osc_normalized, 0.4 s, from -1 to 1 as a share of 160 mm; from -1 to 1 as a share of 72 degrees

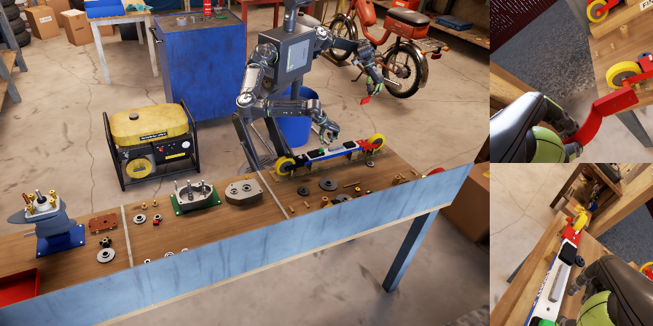R 500 -203 146, 5 -2 -100, 42 91 1, 17, tips 15 24 125, 15 70 125, 6 43 74, -10 40 66, -22 40 59. L 442 231 223, 0 -1 -100, -100 1 0, 0, tips 15 -40 124, 24 -52 125, 7 -53 125, -10 -43 56, -22 -42 51. Base. Camera 1212 -1383 1089, -57 52 -64, 67 75 1

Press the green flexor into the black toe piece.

[-0.001, -0.001, 0.002, 0.000, 0.000, 0.000, 0.46, -0.002, -0.059, 0.006, -0.010, 0.067, 0.006, 0.000, 0.000, 0.000, 0.000, 0.000, 0.000, 0.000, 0.000, 0.000, 0.000, 0.000, 0.000, 0.000, 0.000, 0.000, 1.00, 0.000, 0.000, 0.000, 0.000, 0.000, 0.000, 0.000, 0.000, 0.000, 0.000, 0.000, 0.000, 0.000, 0.000, 0.000, 0.000, 0.000, 0.000]
